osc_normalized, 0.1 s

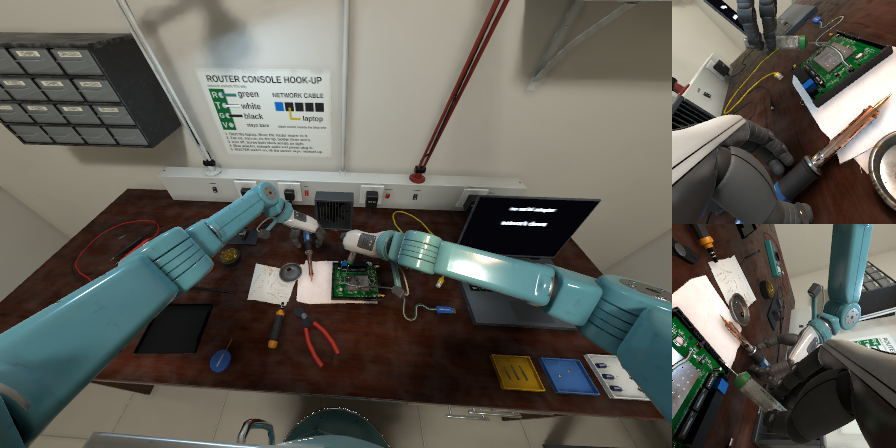R 534 -28 857, 57 1 -82, 23 96 18, 11, tips 16 34 124, 21 60 127, 4 60 126. L 604 123 767, 0 0 -100, -20 98 0, 44, tips 15 -17 124, 24 -76 125, 7 -76 125. Base. Head 3 47. Camera 155 5 1344, 68 4 -73, 6 -100 0

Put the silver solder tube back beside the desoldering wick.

[0.000, 0.000, 0.000, 0.000, 0.000, 0.000, 1.00, 0.000, 0.000, 0.000, 0.000, 0.000, 0.000, 0.000, 0.000, 0.000, 0.002, 0.000, 0.023, 0.000, 0.000, 0.000, 0.07, 0.000, 0.000, 0.000, 0.000, 0.000, 0.000, 0.000, 0.000, 0.000, 0.000, 0.000, 0.000, 0.000, 0.000]
